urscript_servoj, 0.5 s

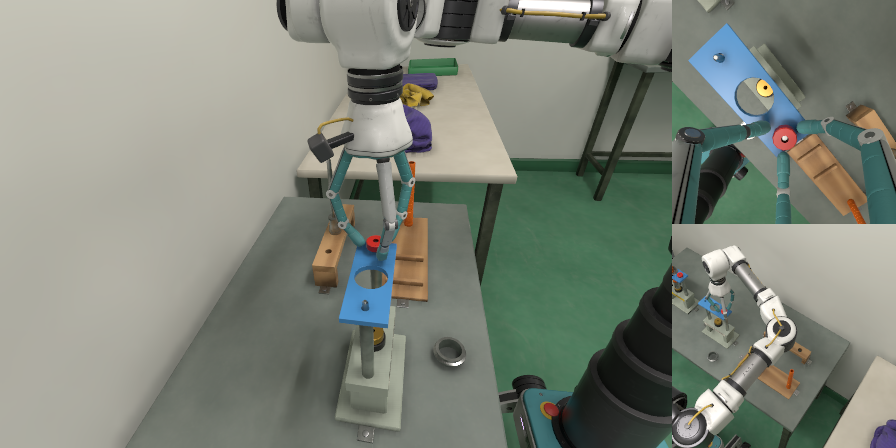R joints 99 13 -86 80 -85 96 -41, 517 82 248, 0 0 -100, 32 -95 0, 36, tips 0 -24 200, 21 12 200, -22 12 200. Torso joints 348. Base. Camera 489 481 560, 17 -80 -57, -98 -16 -7
servoj([1.7196, 0.2226, -1.5035, 1.3996, -1.4860, 1.6817, -0.7089])
rq_move(203)
set_thumb([0.000, -0.024, 0.200])
set_index([0.021, 0.012, 0.200])
set_middle([-0.022, 0.012, 0.200])
set_torso([0.348])
set_base([0.000, 0.000, 0.0000])

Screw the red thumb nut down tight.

servoj([1.6996, 0.2215, -1.4718, 1.3991, -1.5099, 1.7022, -1.9997])
set_index([0.020, 0.011, 0.199])
